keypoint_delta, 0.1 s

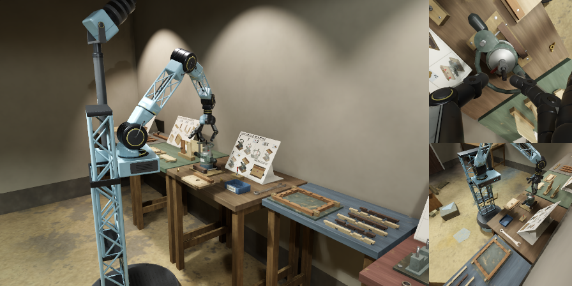R -56 477 2143, -3 100 0, -99 -3 14, 35, tips 0 -32 176, 30 120 161, 0 26 178, -30 124 157. Base. Camera 1564, 0 23 97, 100 1 0

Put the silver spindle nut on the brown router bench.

R496503498481500496515500509t500508498i500503497m500488497r500497503 B500500500
